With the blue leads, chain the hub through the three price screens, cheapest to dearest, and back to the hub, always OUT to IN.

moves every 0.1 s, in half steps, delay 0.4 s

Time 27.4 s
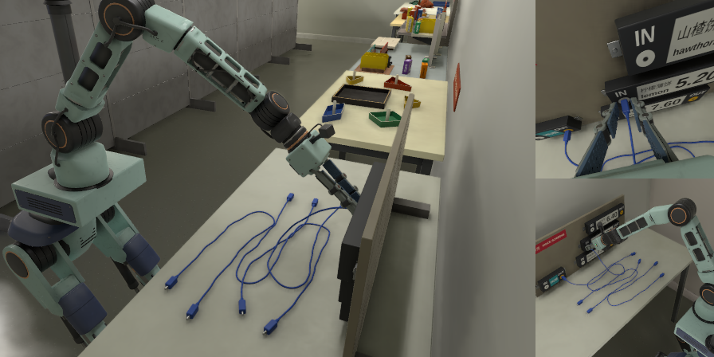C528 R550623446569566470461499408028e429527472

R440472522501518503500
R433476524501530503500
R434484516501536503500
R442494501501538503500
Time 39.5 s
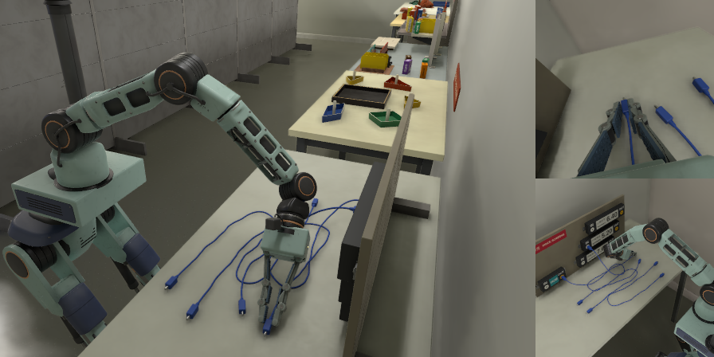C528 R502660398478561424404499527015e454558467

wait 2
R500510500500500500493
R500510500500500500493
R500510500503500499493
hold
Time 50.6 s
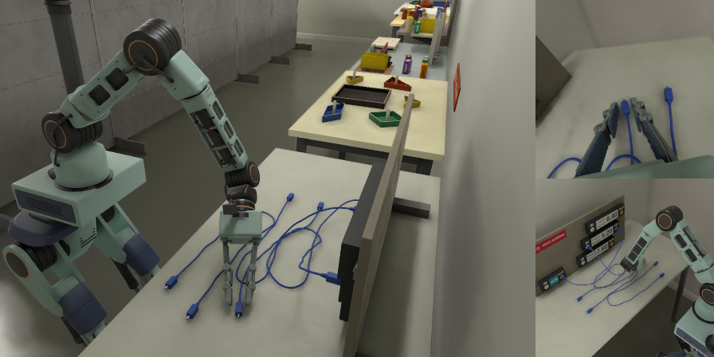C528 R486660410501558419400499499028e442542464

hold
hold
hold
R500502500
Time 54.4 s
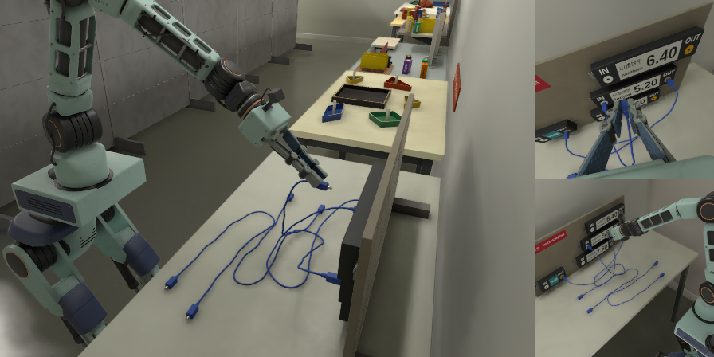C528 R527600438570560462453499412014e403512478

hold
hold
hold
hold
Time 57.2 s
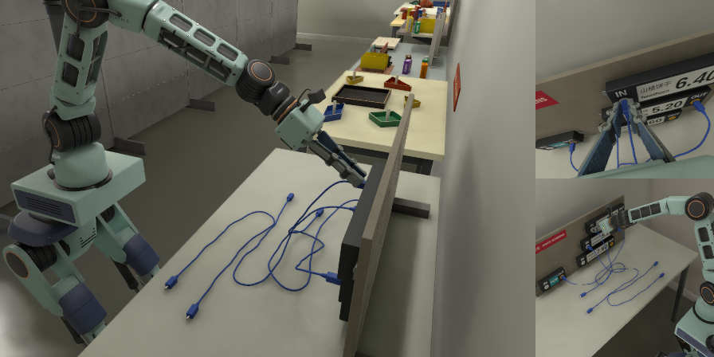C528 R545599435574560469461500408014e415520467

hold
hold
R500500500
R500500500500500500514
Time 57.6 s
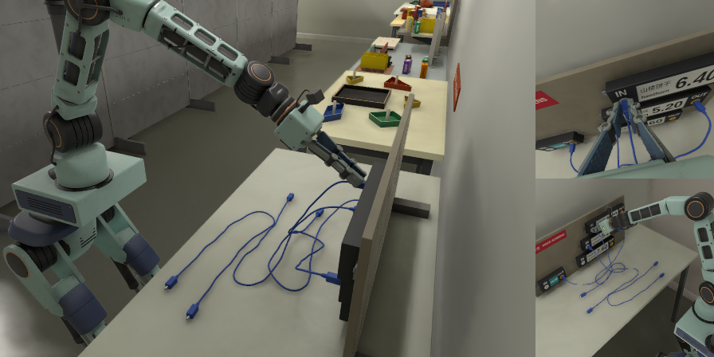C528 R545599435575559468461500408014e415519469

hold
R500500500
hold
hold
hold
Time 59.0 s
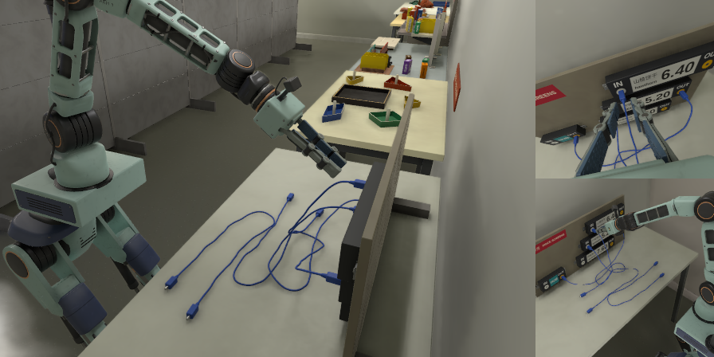C528 R532594439572559463454500411028e403513478

R450552485504540506500
R454554485504538506500
R455552483503538503500
R456550481504540501500e545518478
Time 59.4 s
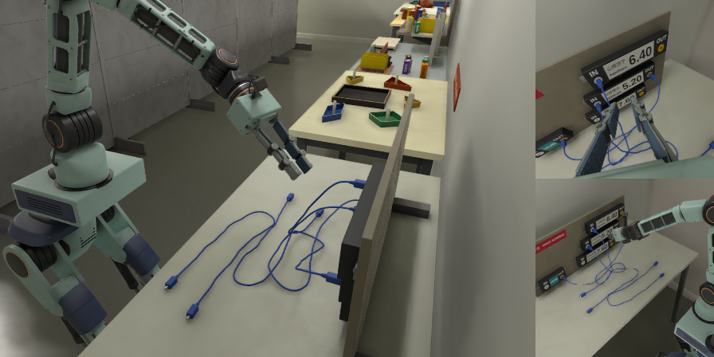C528 R514599440558560446432500427028e398510484

R460550483503538503500
R458552482501538503500
R457552484500538500500
R456550481498538499500
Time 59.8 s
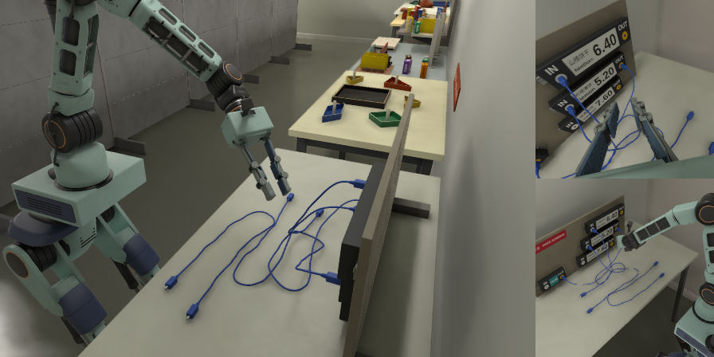C528 R503610437539563433414500450028e406513482

R455552479496538500500
R454556480496538500500
R452556480496538500500
R449558476497538501500
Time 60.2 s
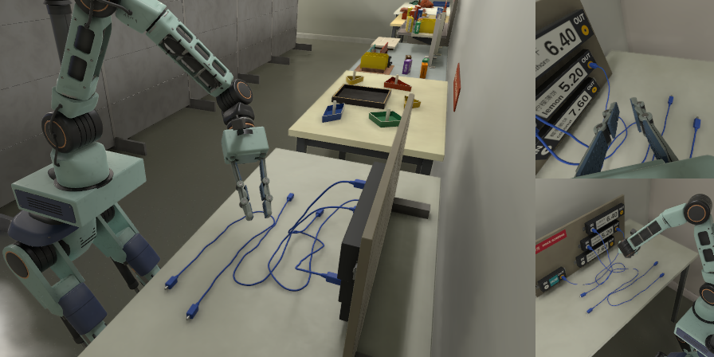C528 R494621433518564425403500476028e416517478

R443564474497538501500
R442566474497534501500
R443566474497530501500
R455550479497520501500
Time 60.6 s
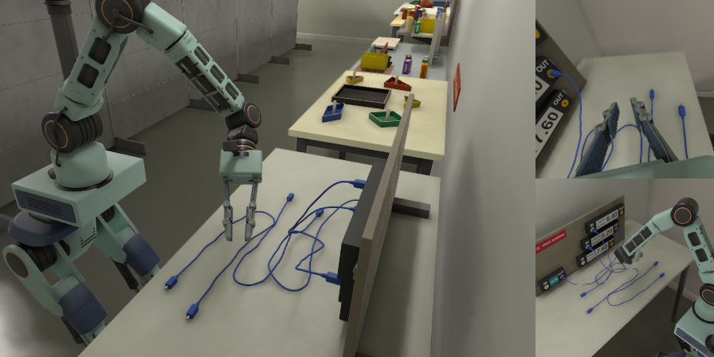C528 R484633429496561421400500505028e427525475

R472530489
R486512497
R496504499
hold
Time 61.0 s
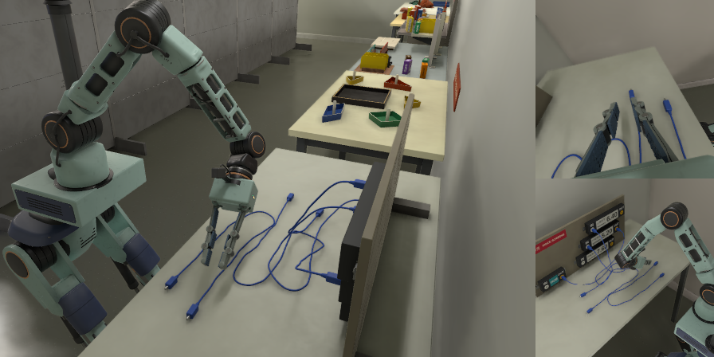C528 R471647423475560424405500531028e437534471

hold
hold
hold
hold
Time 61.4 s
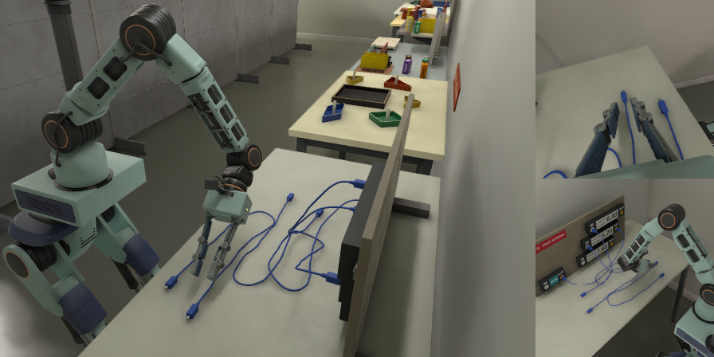C528 R467651422473559424406500534028e439536470

R496506488
R492512471
R488518459497500501500
R485522454e505516474
R488528457e506518472
R489530466e508518479
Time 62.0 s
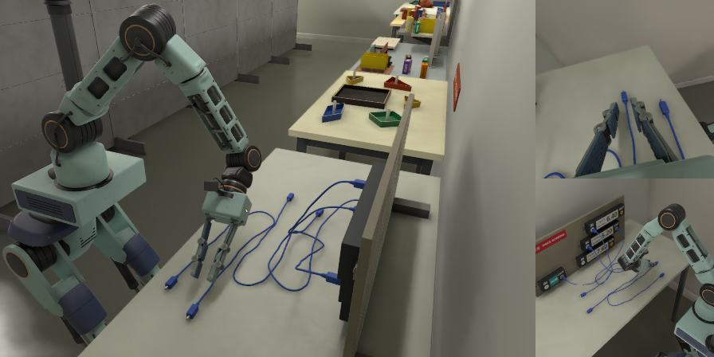C528 R467652420473559424406500533028e439536469

R493524480
R495516490
R500508496
hold
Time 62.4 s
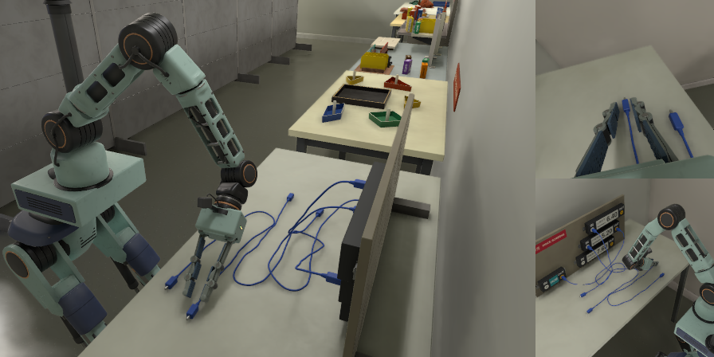C528 R464657411472558424406499534028e440539464

R500500500
R499500502500500500486
hold
R500500500
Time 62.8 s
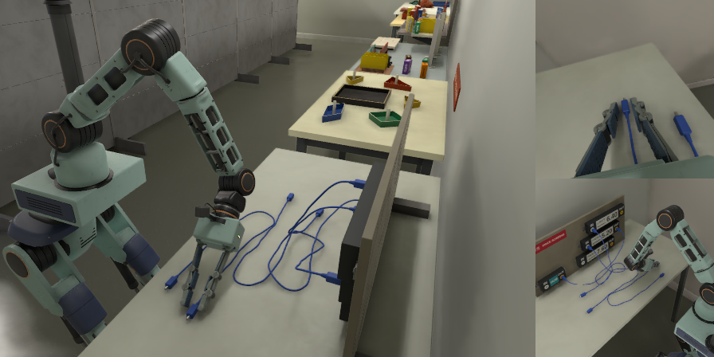C528 R463660408473558423406499533028e441542462

hold
hold
R500504500
R500508500
hold
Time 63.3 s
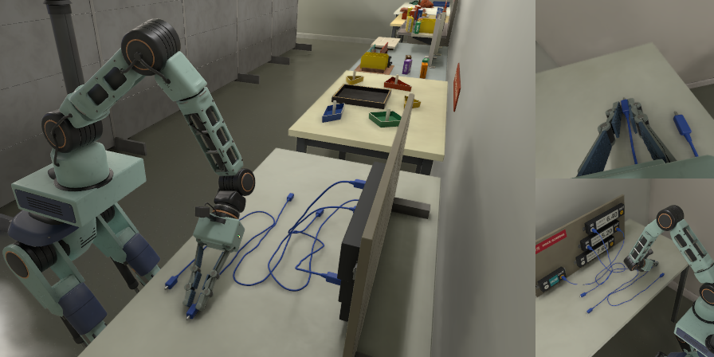C528 R463660409473558423406499533015e441542462

R500510500
R500510500500500500493
R500510500502500501493
R500508500503500499493
hold
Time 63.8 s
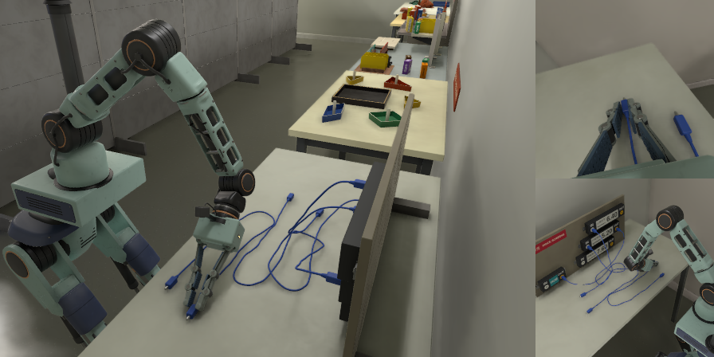C528 R463660409473558423406500533015e442542462

hold
hold
hold
hold
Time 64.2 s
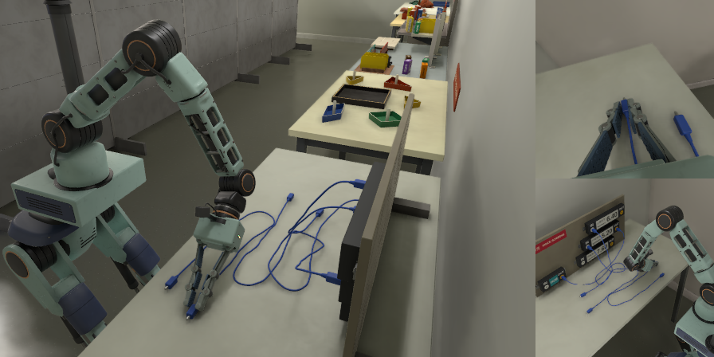C528 R463660409473557423406500533014e442542463

R503486499
R508462497504498500500
R514430492505484498500
R519416488505472498500
R526418487504466500500
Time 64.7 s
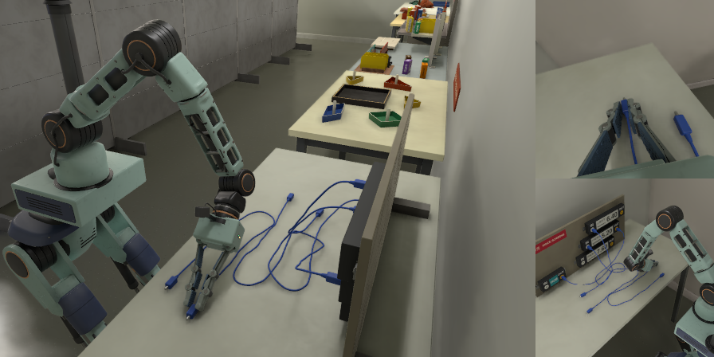C528 R463660409472557423406500533014e442542463

R532428484504464500500
R534440485504462500500
R534446483503462499500
R537450482502464501500
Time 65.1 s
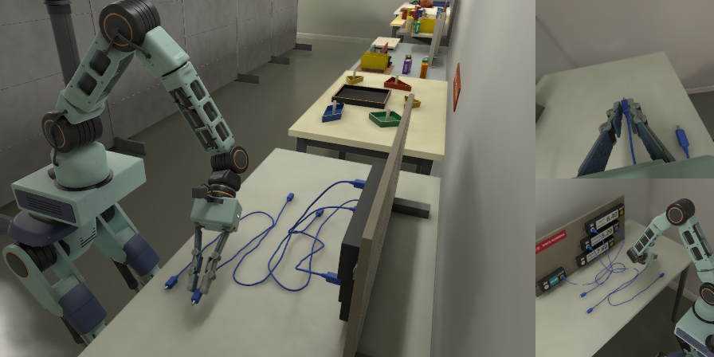C528 R467645407484561422402500520014e431531465

R535454481502464501500
R535456481501462498500
R535458481501462498500
R537458482500464500500
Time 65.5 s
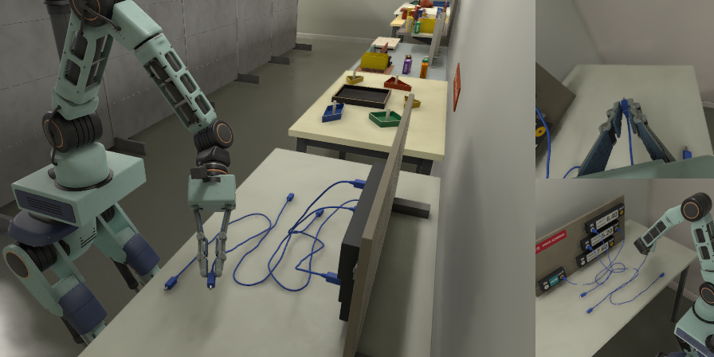C528 R474632403506563423400500492014e417520469

R538458480500464500500
R536456479498462499500
R536456479499462497500
R538456480499464497500
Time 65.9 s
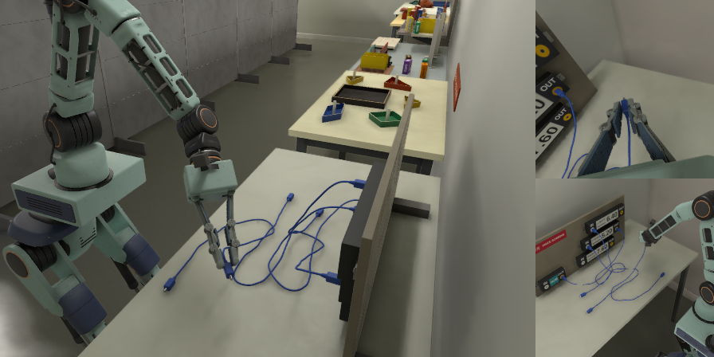C528 R482623399527564428407500464014e407515472

R540454479499464497500
R541454477499464497500
R546454475497462497500
R553456473497464497500e506510472
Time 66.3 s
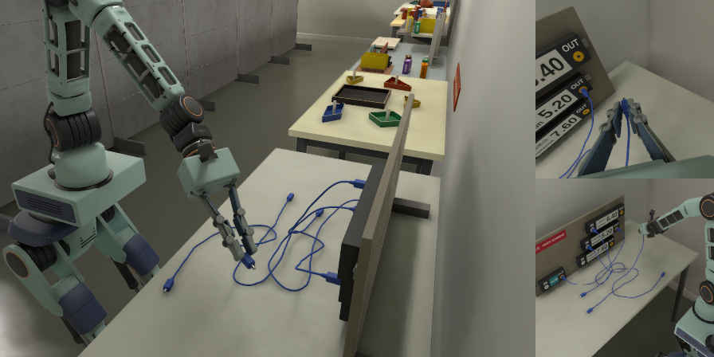C528 R490614394546564438420500440014e400513473

R558456471498464495500e518514468
R569466470498464495500e527524452
R571478465496470494500e531532441
R557494473498482495500
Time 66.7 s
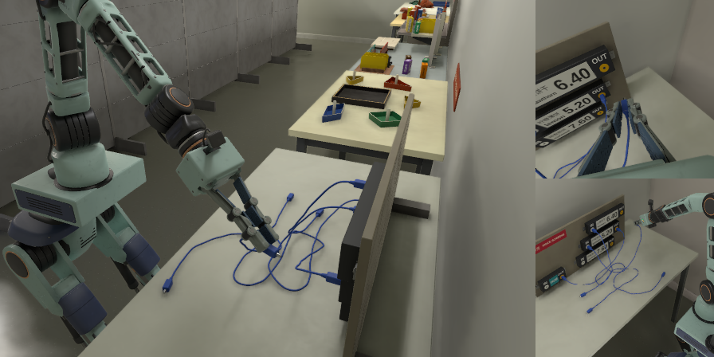C528 R499605389562563452439500421014e398513470

R540502485498494495500
R519502494
hold
hold
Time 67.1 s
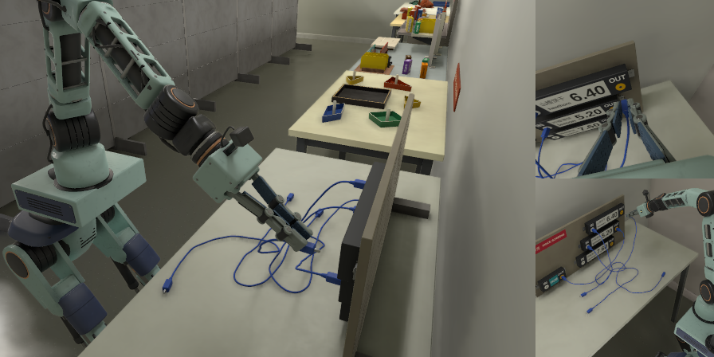C528 R513599382573560468460499408014e404518461

R500500500
hold
hold
hold
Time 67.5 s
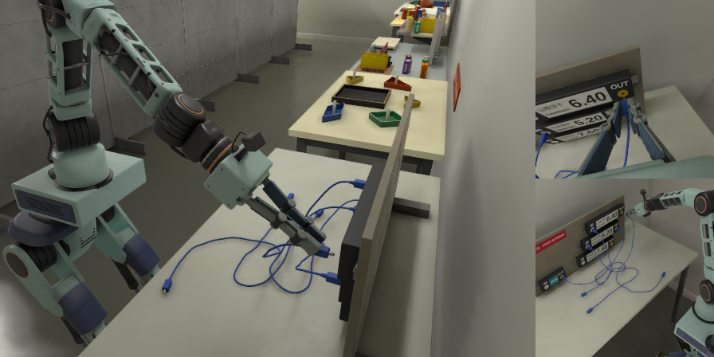C528 R516600381574559468461499408014e406520457

R507500498
R512500496
R512500496
R510500495501500498500
R512500496
R512500496
R515498495
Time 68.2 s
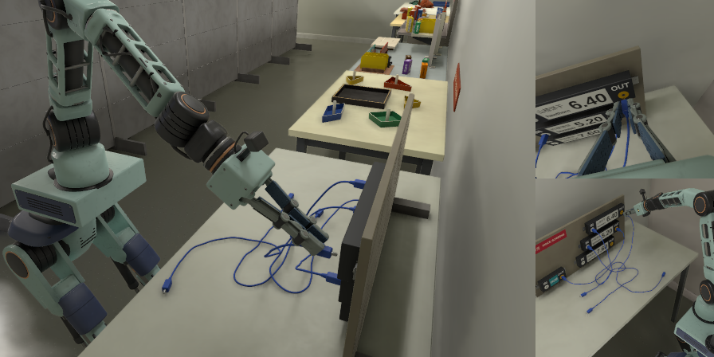C528 R518600380574559468461499408014e407521457

R522500493
R522502493
R522502491500500500500
R524502492
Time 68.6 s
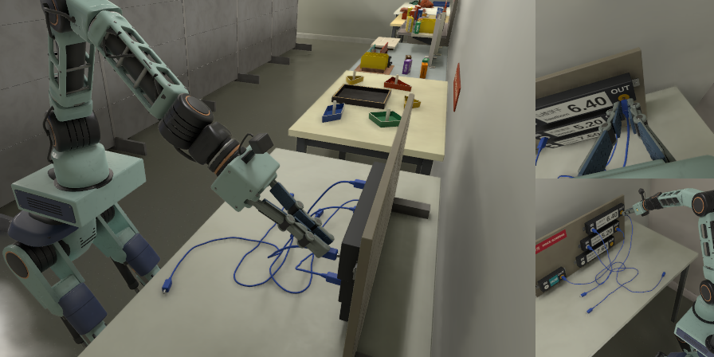C528 R519600379575559468461500408014e409522456

R528502489
hold
hold
R522502493
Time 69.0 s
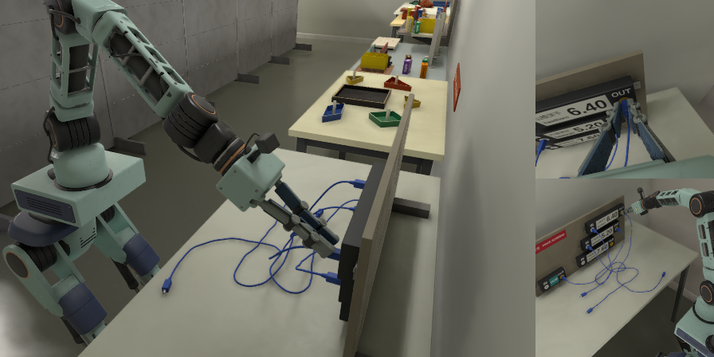C528 R521599379574559469462500408014e412523456

R514502497
R507502498
R499500502
R497500501
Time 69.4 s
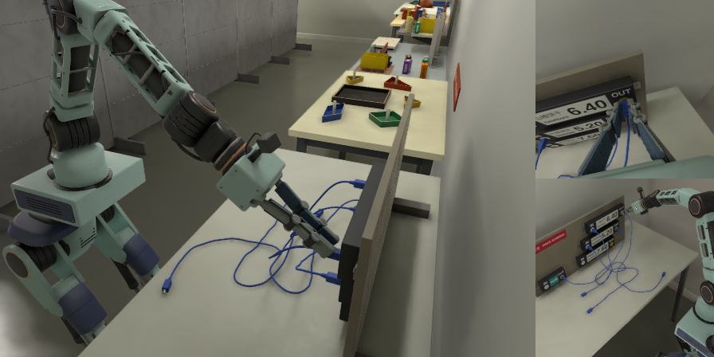C528 R521599378574560470462500408014e412523456

hold
hold
R501500503
R502500501500500500514
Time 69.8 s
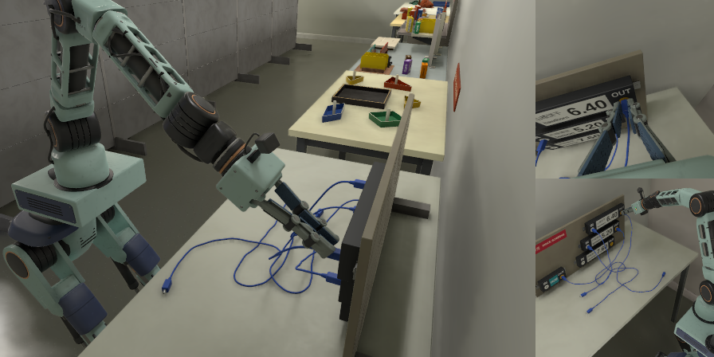C528 R521599379574559468461500408014e411522456

R502500501
R502500501
hold
hold
hold
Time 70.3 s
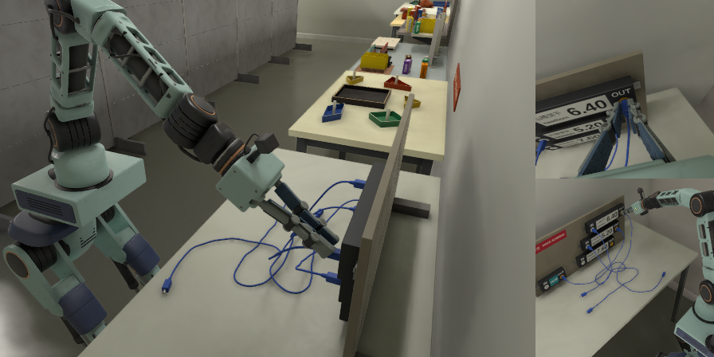C528 R521599379575559468461500408015e410522456

R480490507499500497500
R457480518500502496500
R431472530499508497500
R416474541498516499500
R408488551499524502500
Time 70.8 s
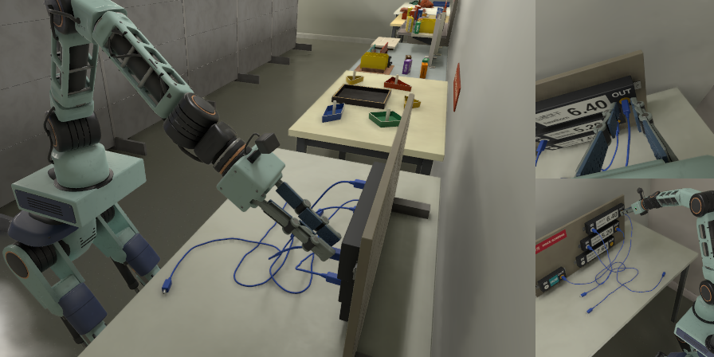C528 R522599379575559468461500408028e411522456

R409508553502530505500
R422530554506534507500e458478561
R431546553507534509500e472486547
R435558548507536509500e487492540
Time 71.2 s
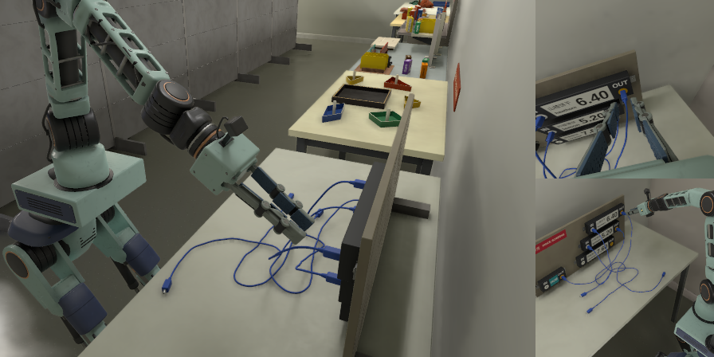C528 R508594385574556463455500411028e399515464

R443560549507536509500
R446560548506538507500
R444562547506538507500
R446560546505538504500
